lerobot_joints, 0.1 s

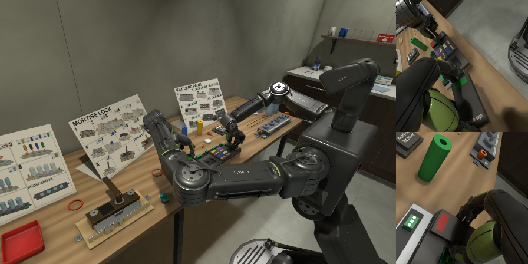R joints 101 8 -119 85 92 -99 164, 477 -106 48, 3 -1 -100, -2 -100 1, 36, tips 15 23 124, 23 73 125, 6 74 124, -10 43 56, -22 41 51. L joints 89 60 -80 81 124 -90 -76, 461 299 164, -1 0 -100, 18 98 0, 84, tips 15 2 125, 24 -97 126, 6 -97 125, -10 -43 56, -22 -42 51. Torso joints 362. Base. Camera -62 779 703, 59 -64 -50, -71 -70 7
{"right_j1.pos": 100.5, "right_j2.pos": 7.7, "right_j3.pos": -119.5, "right_j4.pos": 84.7, "right_j5.pos": 92.0, "right_j6.pos": -99.3, "right_j7.pos": 164.4, "right_grip.pos": 37, "right_thumb_x.pos": 14.9, "right_thumb_y.pos": 23.0, "right_thumb_z.pos": 124.0, "right_index_x.pos": 23.2, "right_index_y.pos": 73.5, "right_index_z.pos": 125.2, "right_middle_x.pos": 6.3, "right_middle_y.pos": 73.6, "right_middle_z.pos": 124.4, "right_ring_x.pos": -9.9, "right_ring_y.pos": 43.1, "right_ring_z.pos": 55.9, "right_little_x.pos": -21.5, "right_little_y.pos": 41.4, "right_little_z.pos": 51.2, "left_j1.pos": 88.6, "left_j2.pos": 59.8, "left_j3.pos": -80.4, "left_j4.pos": 81.3, "left_j5.pos": 124.2, "left_j6.pos": -90.2, "left_j7.pos": -76.1, "left_grip.pos": 87, "left_thumb_x.pos": 14.5, "left_thumb_y.pos": 2.3, "left_thumb_z.pos": 124.7, "left_index_x.pos": 24.0, "left_index_y.pos": -96.6, "left_index_z.pos": 125.8, "left_middle_x.pos": 6.1, "left_middle_y.pos": -96.7, "left_middle_z.pos": 125.2, "left_ring_x.pos": -10.3, "left_ring_y.pos": -43.2, "left_ring_z.pos": 55.8, "left_little_x.pos": -22.4, "left_little_y.pos": -42.2, "left_little_z.pos": 51.1, "t1.pos": 362.0, "forward.pos": 0.0, "left.pos": 0.0, "turn_left.pos": 0.0}

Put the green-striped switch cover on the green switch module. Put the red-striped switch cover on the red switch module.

{"right_j1.pos": 99.3, "right_j2.pos": 7.2, "right_j3.pos": -120.3, "right_j4.pos": 84.6, "right_j5.pos": 90.9, "right_j6.pos": -98.3, "right_j7.pos": 165.5, "right_grip.pos": 22, "right_thumb_x.pos": 16.6, "right_thumb_y.pos": 41.9, "right_thumb_z.pos": 119.2, "right_index_x.pos": 22.4, "right_index_y.pos": 64.5, "right_index_z.pos": 123.6, "right_middle_x.pos": 5.8, "right_middle_y.pos": 64.4, "right_middle_z.pos": 122.3, "right_ring_x.pos": -10.2, "right_ring_y.pos": 42.5, "right_ring_z.pos": 56.0, "right_little_x.pos": -21.0, "right_little_y.pos": 40.9, "right_little_z.pos": 51.8, "left_j1.pos": 88.6, "left_j2.pos": 59.5, "left_j3.pos": -80.5, "left_j4.pos": 80.8, "left_j5.pos": 124.2, "left_j6.pos": -90.3, "left_j7.pos": -76.2, "left_grip.pos": 72, "left_thumb_x.pos": 15.5, "left_thumb_y.pos": -20.3, "left_thumb_z.pos": 125.6, "left_index_x.pos": 22.8, "left_index_y.pos": -85.4, "left_index_z.pos": 126.5, "left_middle_x.pos": 5.3, "left_middle_y.pos": -84.8, "left_middle_z.pos": 125.1, "left_ring_x.pos": -10.7, "left_ring_y.pos": -42.7, "left_ring_z.pos": 55.6, "left_little_x.pos": -22.0, "left_little_y.pos": -42.2, "left_little_z.pos": 51.1, "t1.pos": 361.6, "forward.pos": 0.2, "left.pos": 0.0, "turn_left.pos": 0.0}
